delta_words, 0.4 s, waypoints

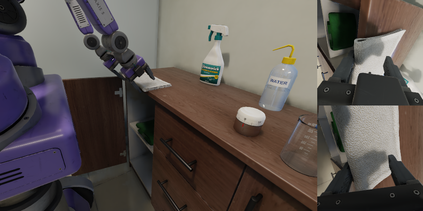R -50 212 657, 43 78 45, 66 -61 43, 75. L -163 212 822, 65 70 29, 59 -71 38, 63. Camera 1028, 2 44 90, 100 -5 0

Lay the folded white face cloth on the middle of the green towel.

R left 7 up 6 near 4 tipaway 0 close 44 L left 5 up 5 near 2 tipaway 0 close 40
